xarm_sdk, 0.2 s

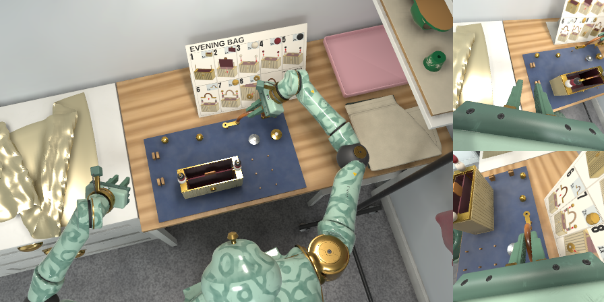R 624 -280 134, 12 65 -75, 98 -17 1, 12. L 535 196 247, 51 -36 -78, -57 -82 1, 24. Base. Camera 148 23 1386, 29 -13 -95, -40 -92 0
right.set_servo_cartesian([623.7, -280.5, 134.3, 179.6, -41.0, 80.3])
right.set_gripper_position(93)
left.set_servo_cartesian([534.5, 196.0, 247.2, 179.3, -38.6, -34.6])
left.set_gripper_position(188)
base.move(0.0, 0.0, 0.0)

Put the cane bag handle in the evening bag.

right.set_servo_cartesian([602.8, -244.9, 168.6, 179.7, -41.1, 80.4])
right.set_gripper_position(3)
left.set_servo_cartesian([534.2, 196.1, 247.3, 179.3, -38.6, -34.6])
base.move(0.0, -0.1, 0.0)
